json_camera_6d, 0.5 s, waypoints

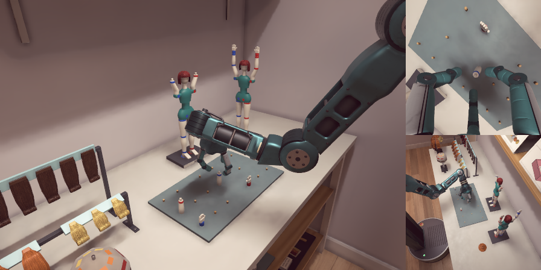R 55 105 949, 14 77 63, -45 61 -65, 51, tips 0 -34 153, 29 17 153, -29 17 153. Base. Camera 596, -2 -90 -44
{"arm": {"position": [0.055, 0.105, 0.949], "rotation": [0.882, 0.188, -0.432, -0.449, 0.613, -0.650], "gripper": 0.051, "thumb": [0.000, -0.034, 0.153], "index": [0.029, 0.017, 0.153], "middle": [-0.029, 0.017, 0.153]}, "base": [0.000, 0.000, 0.000]}

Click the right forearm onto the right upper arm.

{"arm": {"position": [0.055, 0.127, 0.960], "rotation": [0.878, 0.191, -0.439, -0.456, 0.611, -0.646], "gripper": 0.040, "thumb": [0.000, -0.028, 0.153], "index": [0.025, 0.014, 0.153], "middle": [-0.025, 0.014, 0.153]}, "base": [0.000, 0.000, 0.000]}
